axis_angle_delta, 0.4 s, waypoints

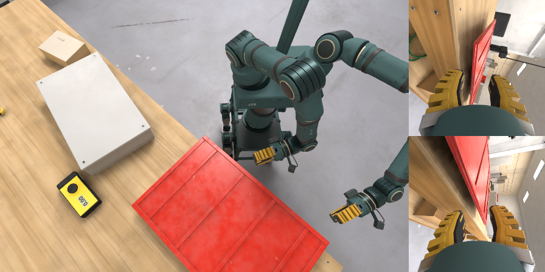R 457 -134 78, 27 -93 -25, 11 -23 97, 45. L 683 120 87, 43 -87 -26, 14 -21 97, 45. Camera 758 -334 982, -41 -1 -91, 2 100 -2

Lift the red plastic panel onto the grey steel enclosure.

right position: -0.2 0.8 -1.2; rotation: -0.82 -0.36 0.45 6.7; gripper: 4.4
left position: 1.7 0.3 -2.1; rotation: -0.48 -0.56 0.67 4.1; gripper: 4.4
